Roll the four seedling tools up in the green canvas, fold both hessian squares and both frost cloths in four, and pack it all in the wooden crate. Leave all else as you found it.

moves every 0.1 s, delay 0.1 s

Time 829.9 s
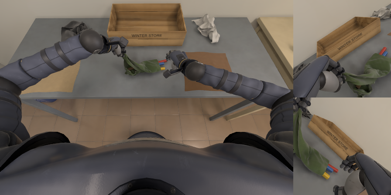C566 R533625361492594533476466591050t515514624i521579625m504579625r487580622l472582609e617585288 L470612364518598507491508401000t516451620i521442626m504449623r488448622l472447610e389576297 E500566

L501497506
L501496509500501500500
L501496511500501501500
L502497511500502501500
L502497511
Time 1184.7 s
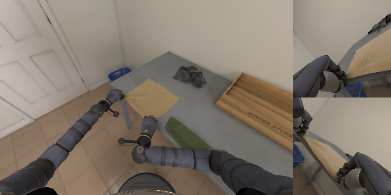C550 R504649336516579560520438576000t515537625i521551626m503551626r487547622l473549609e572622277 L460649382525579556467561428000t514463625i519449626m504452626r488453622l472451610e407617267 E500550

hold
Rt503524490
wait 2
R501499501m500491496 L500497501
R501493501499500500500 L501492502499500500500
R503485503498500500500 L503484503498500501500
R505478505497500501500t503525490 L505477505498500501500
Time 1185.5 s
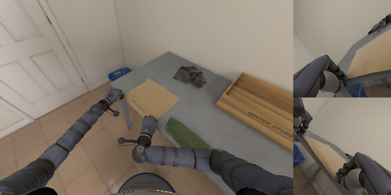C550 R504647336516579559520439577000t515538625i523550625m503549626r487547622l473549609e573621278 L460647383525580555467560428000t514463625i519449626m504452626r488453622l472451610e407617267 E500550

R508473507498499501500e509493511 L507473506498500501500
R510471509498498501500e512490513 L509470507498499501500
R515469512497498500500e517488512 L511468508498498501500
R520465514498497500500e522485512 L513466508498497501500
R516474511499497500500 L510474506498498501500
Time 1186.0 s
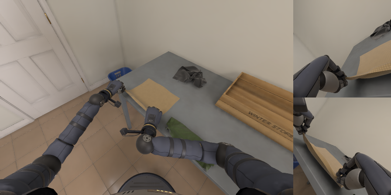C550 R510631341513582555518443580000t514538625i523550625m503549626r487547622l473549609e581615284 L465631386523582552467557425000t514463625i519449626m504452626r488453622l472451610e414618273 E500550

R507489505499498500500 L505489503
L500497501
hold
hold
hold
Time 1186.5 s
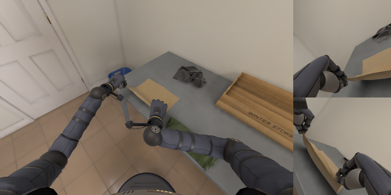C550 R513626343511583555516444581000t514538625i523550625m503549626r487547622l473549609e583614285 L467626388522583551468556423000t514463625i519449626m504452626r488453622l472451610e415618275 E500550

hold
hold
hold
hold
Le486491504
Le474482509
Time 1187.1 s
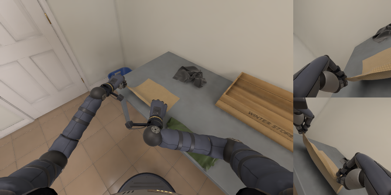C550 R513626343511583555516444581000t514538625i523550625m503549626r487547622l473549609e583614285 L467626387522583551468556423000t514463625i519449626m504452626r488453622l472451610e412616275 E500550

Le472478511
L500500500e475477511
R501500500 Le478477511
Le481477511
Le483477511
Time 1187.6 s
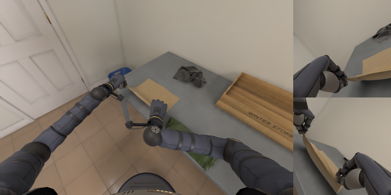C550 R513626343511583555516444581000t514538625i523550625m503549626r487547622l473549609e583614285 L467626388521583552468556424000t514463625i519449626m504452626r488453622l472451610e401607280 E500550

Le485477511
R504494502500499500500 L502494502499499500500e491482511
R510486507499498500500 L505486504e499488511
R517477512498496500500 L509477505499498500500e503491512
R521471515498495501500 L512471504498497501500
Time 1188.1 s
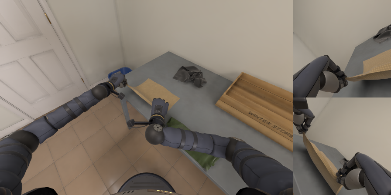C550 R515623345511583555515444582000t514538625i523550625m503549626r487547622l473549609e586612286 L468623388521583551469555423000t514463625i519449626m504452626r488453622l472451610e396596286 E500550

R523469517498494501500 L512468501498496501500
R524468518499492500500 L511468498499496501500
R524467518499491500500e534471503 L510468493499495501500
R525466519499490500500e535468501 L510467487499495500500
R526466521499489500500e535466497 L510466483499495500500
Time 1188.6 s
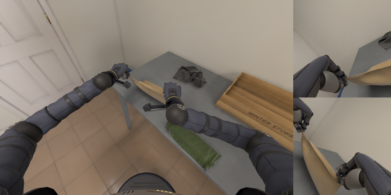C550 R529604355502585553503447585000t514538625i523549625m503549626r487547622l473549609e605596289 L474604387515585550475553419000t514463625i519449626m504452626r488453622l472451610e399592293 E500550

R527466522498488500500 L510466479498494501500
R527466522499487500500 L510466475499493501500
R526468521499486500500 L512469471499493500500
R523471519499486500500 L513471470499493500500e512493514
R519474517499487500500 L514475470499494500500
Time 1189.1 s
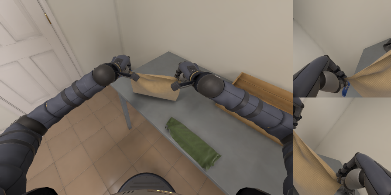C550 R543586367490586549481450584000t514538625i523549625m503549626r487547622l473549609e621578284 L480586374509586550485551415000t514463625i519449626m504452626r488453622l472451610e404589299 E500550

R515479515500487500500 L514479471499494500500
R512483513500488500500 L516483471499494500500e521492517
R510486511500489500500 L519486469499494501500e524489519
R508488510500489500500 L520487469499494501500e530491519
R506491508500491501500 L517490474499495500500
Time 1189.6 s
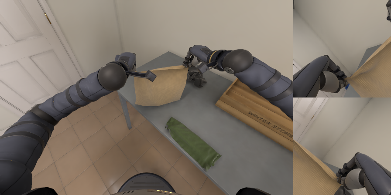C550 R549575374479587545462450578000t514538625i522548625m503550626r487547622l473549609e626568282 L489576357503586550495550414000t514463625i519449626m504452626r488453622l472451610e416585309 E500550

R503495506500494501500 L512494481499497500500
R501496504500496500500 L510496485499498500500
R500496503500496499500 L510496486500498500500e514488509
R501496503500496500500 L512495485e498451518
R501497504500495500500 L513496483500498501500e494418522
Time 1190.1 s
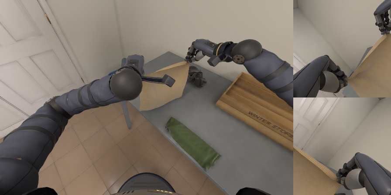C550 R550572377474587543454450573000t514538625i522548625m503550626r487547622l473549609e627566283 L496572347501587550500550413000t514463625i519449626m504452626r488453622l472451610e423574315 E500550

R501498504500494500500 L513497480499497501500e503406517
R500497504500494500500 L513497479499496500500e515415509
R500497503500495500500 L512497481e522436501
R500498502500496500500 L510498485499498500500e521455498
L505499491499498500500e514475498
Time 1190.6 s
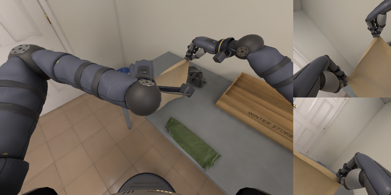C550 R550571379469587539447450568000t514538625i522548625m503550626r487547622l473549609e625566285 L503571337497586551504551414000t514463625i518449626m504452626r488453622l472451610e431535320 E500550

L501499497
hold
hold
hold
hold
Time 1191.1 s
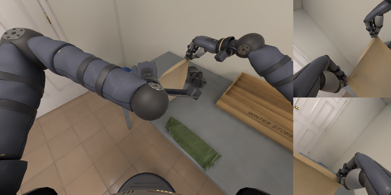C550 R550571379469587539446450568000t514538625i522548625m503550626r487547622l473549609e625566285 L504571335496587550506550414000t514463625i518449626m504452626r488453622l472451610e432532319 E500550

hold
hold
hold
hold
hold
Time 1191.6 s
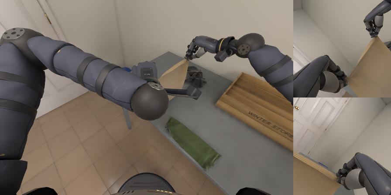C550 R550571379469587539446450568000t514538625i522548625m503550626r487547622l473549609e625566285 L504571335496587550506550414000t514463625i518449626m504452626r488453622l472451610e432532319 E500550

hold
hold
hold
hold
hold
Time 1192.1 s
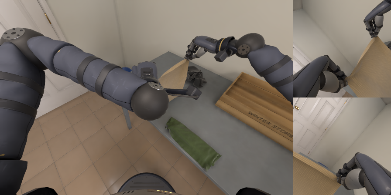C550 R550571379469587539446450568000t514538625i522548625m503550626r487547622l473549609e625566285 L504571335496587550506550414000t514463625i518449626m504452626r488453622l472451610e432532319 E500550

hold
hold
hold
hold
hold
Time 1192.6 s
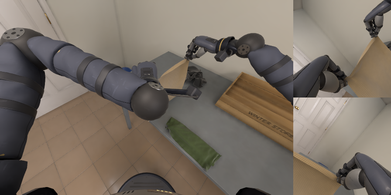C550 R550571379469587539446450568000t514538625i522548625m503550626r487547622l473549609e625566285 L504571335496587550506550414000t514463625i518449626m504452626r488453622l472451610e432532319 E500550

hold
hold
hold
hold
hold
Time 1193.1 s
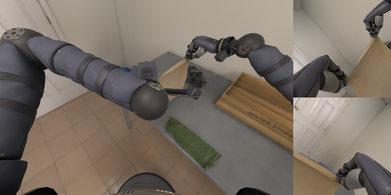C550 R550571379469587539446450568000t514538625i522548625m503550626r487547622l473549609e625566285 L504571335496587550506550414000t514463625i518449626m504452626r488453622l472451610e432532319 E500550

hold
hold
hold
hold
hold
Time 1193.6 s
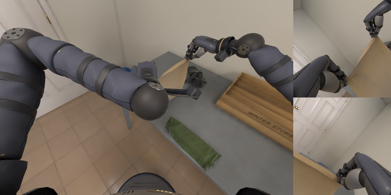C550 R550571379469587539446450568000t514538625i522548625m503550626r487547622l473549609e625566285 L504571335496587550506550414000t514463625i518449626m504452626r488453622l472451610e432532319 E500550

hold
R500505497 L500505497499502500500e497500500
R499511495e504500493 L499511495497503500500e496500499
R498518496 L498516496497503500500e495505500
R497522501 L496521500e494510501
R491526508 L490524507e488512500
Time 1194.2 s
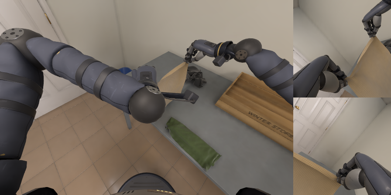C550 R549575378469587539446450568000t514538625i522548625m503550626r487547622l473549609e626566283 L503575334498588547503547412000t514463625i518449626m504452626r488453622l472451610e431533319 E500550

R485526515 L484526514
R480527519 L478527519
R477526521 L476527521
R477525522 L476526521
R480525521 L478525520e473510492
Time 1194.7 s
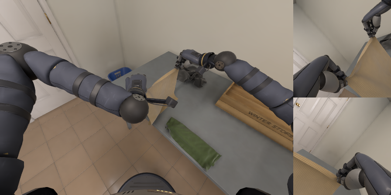C550 R541589385469587539446450568000t514538625i522548625m503550626r487547622l473549609e619574290 L495589342498588547503547412000t514463625i518449626m504452626r488453622l472451610e420540318 E500550

R482525519 L480525520e477508492
R482525519 L481526519
R482525519 L481526518
R483523519 L481524519
R484522517 L482522517
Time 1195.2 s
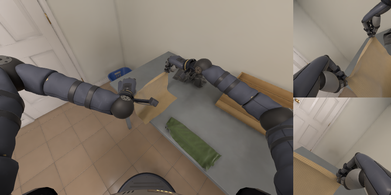C550 R529605397469587539446450568000t514538625i522548625m503550626r487547622l473549609e604582300 L483605354498588547502547412000t514463625i518449626m504452626r488453622l472451610e407548313 E500550

R486519516 L484520515e487506494
R490515513 L488516512
R494510509 L492510509
R497504504 L495505504
R499501501
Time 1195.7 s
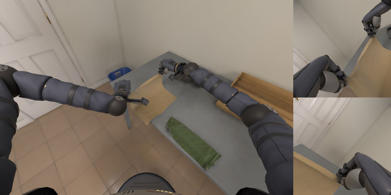C550 R523613404469587539446450568000t514538625i522548625m503550626r487547622l473549609e596584304 L476613361498588547503547412000t514463625i518449626m504452626r488453622l472451610e403550310 E500550

hold
hold
R501500500
hold
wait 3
R506503493501500500500 L505503493
